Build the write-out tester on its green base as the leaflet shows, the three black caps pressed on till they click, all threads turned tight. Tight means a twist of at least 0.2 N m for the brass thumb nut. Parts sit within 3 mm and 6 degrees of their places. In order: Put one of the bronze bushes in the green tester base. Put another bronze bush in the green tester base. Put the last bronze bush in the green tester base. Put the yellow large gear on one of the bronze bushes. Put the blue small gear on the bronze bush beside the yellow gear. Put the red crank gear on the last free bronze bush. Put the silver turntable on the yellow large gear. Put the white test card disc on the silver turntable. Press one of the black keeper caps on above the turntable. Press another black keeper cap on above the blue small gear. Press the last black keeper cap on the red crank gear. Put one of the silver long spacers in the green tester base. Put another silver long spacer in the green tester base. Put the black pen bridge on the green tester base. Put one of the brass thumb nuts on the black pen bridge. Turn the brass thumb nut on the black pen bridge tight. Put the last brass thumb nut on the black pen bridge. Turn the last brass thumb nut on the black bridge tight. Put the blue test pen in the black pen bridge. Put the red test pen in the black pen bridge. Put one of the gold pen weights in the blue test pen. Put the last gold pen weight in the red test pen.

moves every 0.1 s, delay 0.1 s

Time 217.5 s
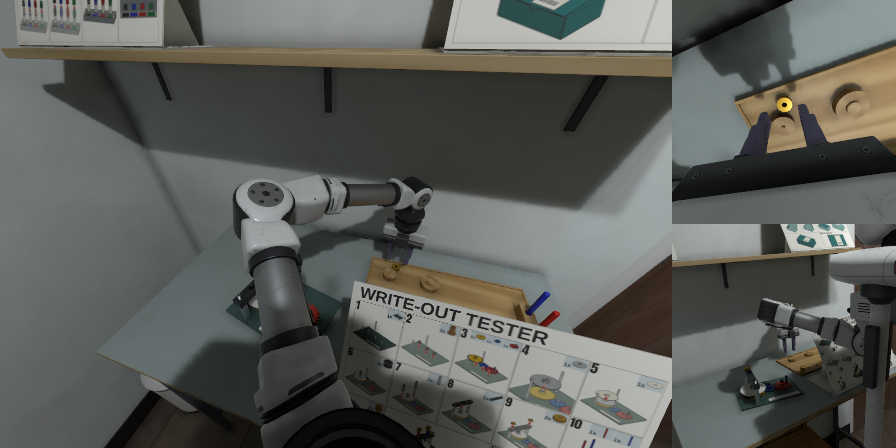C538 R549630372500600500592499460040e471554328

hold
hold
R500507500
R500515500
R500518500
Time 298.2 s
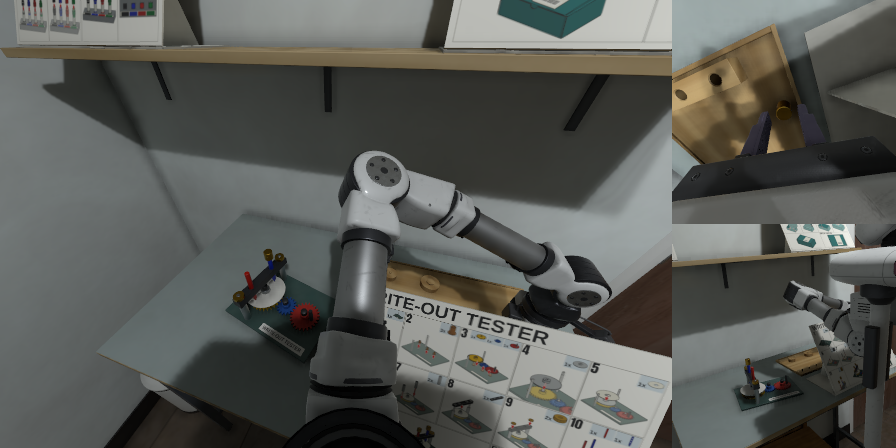C538 R598635309500600499457499410038e515547332

R501506500
hold
hold
hold
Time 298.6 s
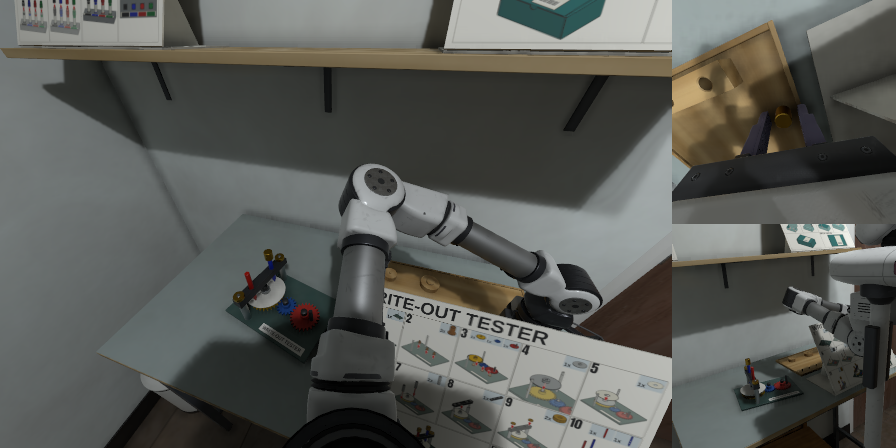C538 R598638309500600499458499409038e515549332

hold
R500500500500500500462
hold
hold
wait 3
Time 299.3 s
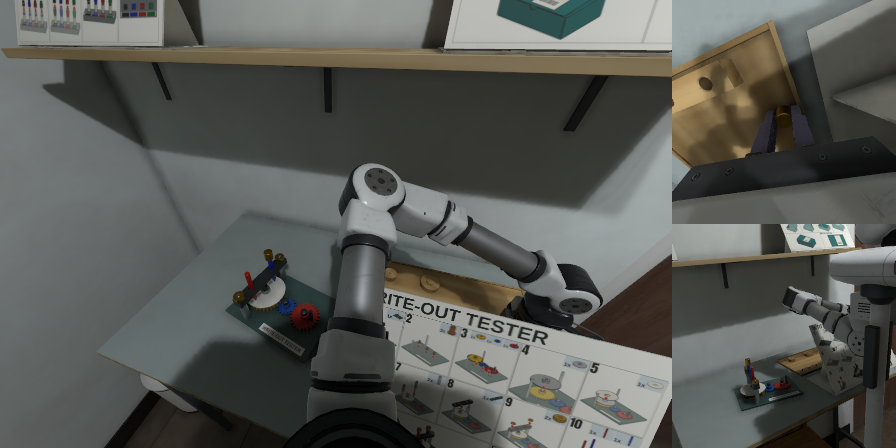C538 R598638309500600499458499409021e515549332

R500494500e497502501
R500485500e493506503
R499472500e490503502
R498458500e488503502
